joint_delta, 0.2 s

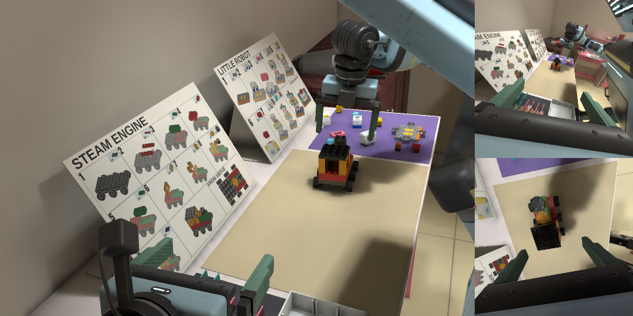R joints 121 59 -69 119 -87 105 -39, 463 -280 154, 9 -1 -100, -98 -17 -8, 106. L joints 41 65 21 116 138 -75 132, 416 306 266, 18 -96 -23, -98 -19 0, 110. Torso joints 298. Base. Camera 182 586 577, 49 -73 -47, -85 -51 -10

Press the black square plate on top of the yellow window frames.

R548543514604515492560504 L502501499500501500500500 T499 B500500500
